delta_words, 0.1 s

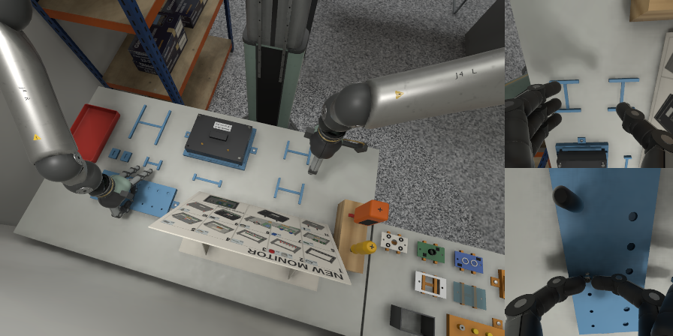R -395 763 177, 1 100 0, 27 0 96, 6, tips 0 -13 129, 23 102 130, 0 10 130, -23 103 129. L 171 659 276, 1 100 1, -37 1 -93, 69, tips 0 44 145, 23 -43 147, 0 -43 147, -23 -43 147. Base. Camera 789, -2 94 35, 100 2 0

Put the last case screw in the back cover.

R close 6t500502500i500501500m500495500r500500500 L right 0 open 1t500500500 B500500500
